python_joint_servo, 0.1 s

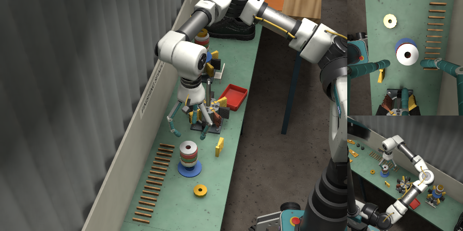R joints 118 24 -97 91 -71 91 -78, 513 10 155, 0 1 -100, 80 -60 -1, 71, tips 0 -42 199, 36 21 199, -36 21 199. Torso joints 265. Camera 434 956 1195, 10 -69 -71, -99 -10 -4
arm.servo_j([2.052, 0.420, -1.699, 1.585, -1.236, 1.582, -1.356])
arm.gripper.move(0.071)
arm.move_thumb(0.000, -0.042, 0.199)
arm.move_index(0.036, 0.021, 0.199)
arm.move_middle(-0.036, 0.021, 0.199)
torso.move(0.265)

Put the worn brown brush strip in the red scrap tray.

arm.servo_j([2.061, 0.561, -1.710, 1.716, -1.247, 1.591, -1.262])
arm.gripper.move(0.072)
arm.move_index(0.037, 0.021, 0.199)
